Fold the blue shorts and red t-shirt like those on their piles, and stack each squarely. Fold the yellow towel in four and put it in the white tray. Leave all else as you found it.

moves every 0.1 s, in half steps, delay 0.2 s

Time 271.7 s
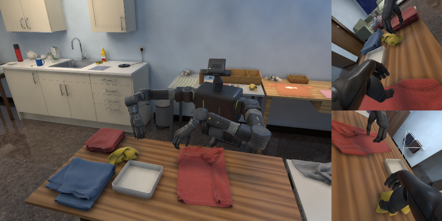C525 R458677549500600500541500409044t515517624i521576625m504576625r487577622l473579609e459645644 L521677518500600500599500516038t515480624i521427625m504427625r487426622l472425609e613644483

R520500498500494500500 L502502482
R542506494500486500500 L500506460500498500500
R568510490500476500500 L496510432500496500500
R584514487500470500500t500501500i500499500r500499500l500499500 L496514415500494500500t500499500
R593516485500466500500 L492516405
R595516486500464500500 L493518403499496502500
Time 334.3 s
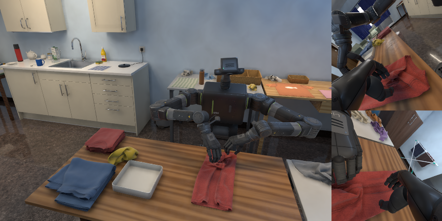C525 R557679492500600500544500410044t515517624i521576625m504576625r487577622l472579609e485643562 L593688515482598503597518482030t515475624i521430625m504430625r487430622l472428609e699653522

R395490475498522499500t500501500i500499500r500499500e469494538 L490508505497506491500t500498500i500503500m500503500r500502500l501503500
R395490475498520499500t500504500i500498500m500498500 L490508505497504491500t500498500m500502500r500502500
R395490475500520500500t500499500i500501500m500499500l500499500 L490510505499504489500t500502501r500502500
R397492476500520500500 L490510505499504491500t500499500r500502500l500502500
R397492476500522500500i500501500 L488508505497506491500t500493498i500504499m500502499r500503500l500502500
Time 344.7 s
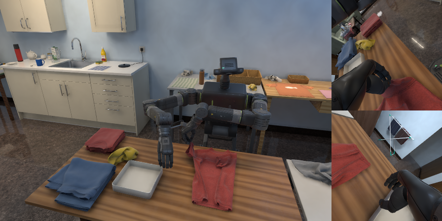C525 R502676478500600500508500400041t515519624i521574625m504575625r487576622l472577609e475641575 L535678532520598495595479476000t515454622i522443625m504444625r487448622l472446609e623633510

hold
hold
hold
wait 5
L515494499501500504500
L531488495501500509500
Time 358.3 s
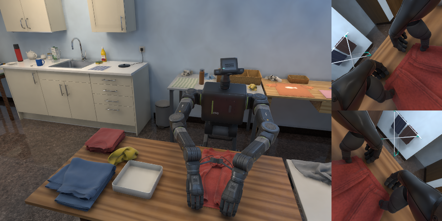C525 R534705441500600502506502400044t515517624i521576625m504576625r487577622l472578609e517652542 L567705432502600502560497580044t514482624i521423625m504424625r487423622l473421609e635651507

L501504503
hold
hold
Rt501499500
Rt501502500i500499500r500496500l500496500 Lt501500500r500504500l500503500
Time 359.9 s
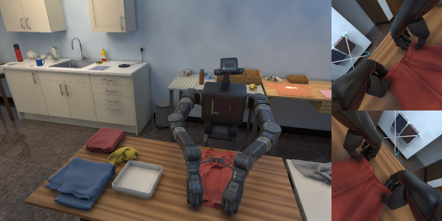C525 R534705444500600504506504400008t516541620i520561623m504567624r487567622l473569609e514653543 L568706434502600503560496580003t517456619i520438623m504437624r487436622l472434609e638652507

R499498508t500506498m500496499 L506500508503500499500t500494498m500503499l500503500
R499500508503500499500t500506499i500494499m500497500r500497500l500497500 L506500508t501492497i500509498m500504499r500503500l500503500
R499498508m500497500r500497500l500497500 L504502508503500497500
R499500508502500501500t500507498i500493498m500496500r500497500l500497500 L504502508r500502500l500502500
R499500508504500501500t500508497i499492498m500495499r500497500l500497500 L504502508t500491497i499510497m500503499r500502500l500502500
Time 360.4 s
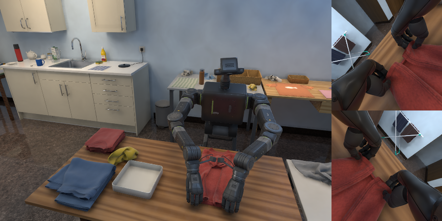C525 R534705445500600505506505400001t517544620i521559624m504562624r487561622l473563609e513652543 L569705435503600504560495580001t517455620i521439624m504441624r487441622l472439609e639652507

Ri499491498 L505502506503500499500m500503499
Rt500509497r500498500l500498500 Li499511497r500502500
Ri500490497m501496499r500498500l500498500 Lm500504499l500501500
Rt501510496m501496499r500498500l500498500 Lt500490496
Rt501511496i500489497m501495499r500498500l500498500 Li500512496r500501500l500501500
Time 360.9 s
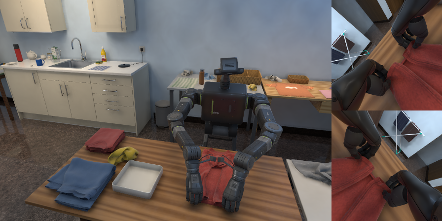C525 R534705446500600507506507400000t517544621i521559625m504559624r488556622l472558609e513651543 L569705436503600505560494580000t517455621i521439625m504442624r487444622l472441609e639651507

Lt501489495m501504499l500501500
Ri499489496 Lr500501500
Rt500513495i499488496m500494498r500498500l500498500
Ll501501500
Li499513496m500504498
Ri499487495r500499500l500499500 Lr500501500
Rt500514494m500495498r500499500l500499500
R501500504 Lt500488495
R501494504496500501500r500499500 L503496505497500501500
R500484506492500499500 L504486508493500502500
R499470510485502500500 L505472510489500507500m500504499l500501500
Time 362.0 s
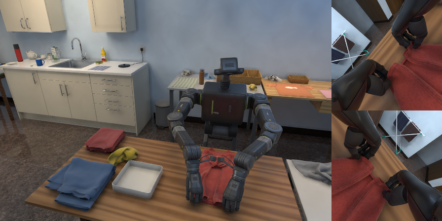C525 R534705446500600506506506400000t517544622i520559625m504557624r488553622l472555609e513651543 L569705436503600505560494580000t517455621i521439625m504443624r487446622l473443609e640652507

R501458515482500498500 L505458512486500510500e548486494
R503456516480500498500i500486495 L506454514484500512500e549484497
R503458516482500498500 L506456514484500512500i499513496r500501500
R503464511485500500500 L505464512488500511500t500488495m500503499
R501476509490500499500m500495498l500499500 L503476509491500508500m500503499
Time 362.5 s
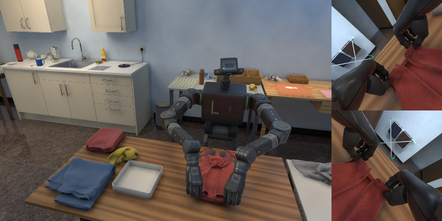C525 R535696448501600491506491401000t517544622i521558626m504556624r488552622l472554609e501650549 L570696438495600493560509580000t517455621i521439626m504445624r487446622l473444609e652649506

R501486504494500498500 L501486504t501487495i499514495l500501500
Lm500503499r500501500
Rr500499500
Rt501514494 Li499515495l500501500
Lt501487494r500501500
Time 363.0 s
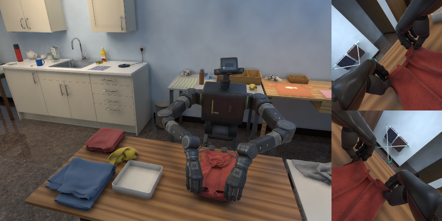C525 R535693448501599486506486401000t517544622i521558626m503556624r488551622l472554609e498649551 L570693439492599489559514579000t517454621i521439626m504446624r487448622l473446609e655648506

hold
Lm501503499
R499498502
Lt501486494i500516495
hold
Ll500501500
Lm500504498r500501500
Li498516494
hold
R500492506497500501500 L503492505
R503482511 L503482509497500501500
R504466520496500501500 L507464517497500503500
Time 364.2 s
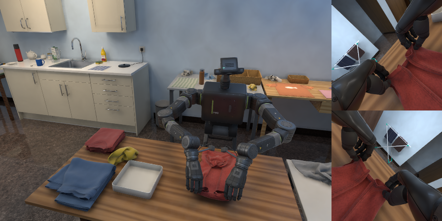C525 R535693449501599486506486401000t517544622i521558626m503556624r488551622l472554609e498649551 L570693439492599489559514579000t517454622i522439626m505446624r487449622l473447609e656648506

R508450528494500498500 L509452526495500503500
R509442532494500500500e474474517 L511444531495500503500
R510440535494500500500e476472516 L511440533494502505500
R510444535494500500500e478474516 L511440533496502505500
R509444537494500498500 L512444535496500505500
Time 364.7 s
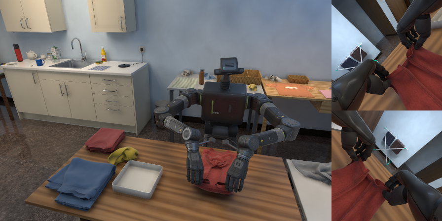C525 R536682455501598481506481402000t517545622i521558626m503556624r488551622l472554609e492644555 L572682444489598485559519579000t517454622i522439626m505446624r487449622l473447609e663644506

R513446540494500498500 L513446540495500503500e528476505
R513448544494500500500 L514448542495500503500e530476505
R515450547494500500500 L513450544494500505500e529478507
R513454550494500500500 L516456549494500505500
R515460553494500500500 L517458554494502505500
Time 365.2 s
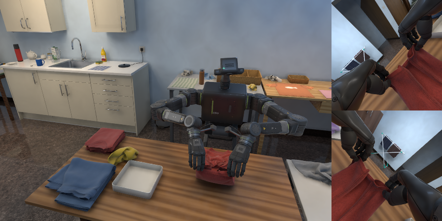C525 R540669464501597475505475403000t517545622i521559626m503556624r488551622l472554609e487640560 L575669453486597480558524578000t517454622i522439626m505446624r487449622l473447609e671639507

R516466555494500500500 L516466555494500505500
R515470551494500498500 L516472549495500503500
R512478542494500498500 L513478540497500503500
R509486526 L508484528
R502494513 L504492514499500502500
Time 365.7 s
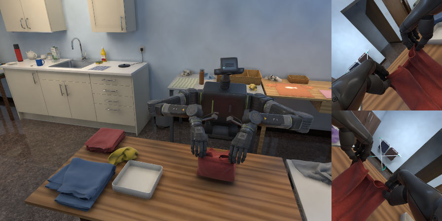C525 R543661476502595469505469405000t517545622i521559626m503556624r488551622l472554609e482638565 L579661465482595476557530576000t517454622i522439627m505446624r487449622l473447609e678637510

R501496504500500500500
hold
hold
hold
hold
hold
